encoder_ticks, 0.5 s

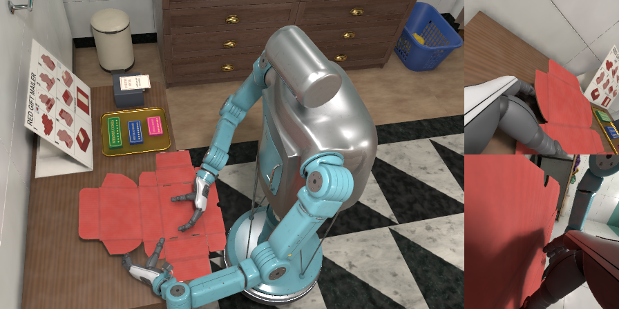R joints 27 18 -61 112 0 -40 -41, 450 63 11, 84 12 -53, -11 99 5, 96, tips 12 -13 122, 19 106 123, 4 106 125. L joints 33 14 6 69 79 -73 20, 573 173 42, -13 -98 -18, -95 7 32, 96, tips 15 12 123, 21 -106 124, 4 -106 126. Torso joints 261. Base. Camera 534 763 1234, -20 -59 -78, -97 22 8
2358,2256,1352,3321,2049,1592,1587,96,12,-13,122,19,106,123,4,106,125,2423,2211,2113,2837,2945,1213,2275,96,15,12,123,21,-106,124,4,-106,126,261,0,0,2048

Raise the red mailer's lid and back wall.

2357,2255,1352,3312,2051,1592,1589,89,24,-11,123,25,99,125,4,106,126,2381,2196,2121,2886,2963,1258,2088,96,15,12,123,22,-106,124,4,-106,126,260,0,0,2048
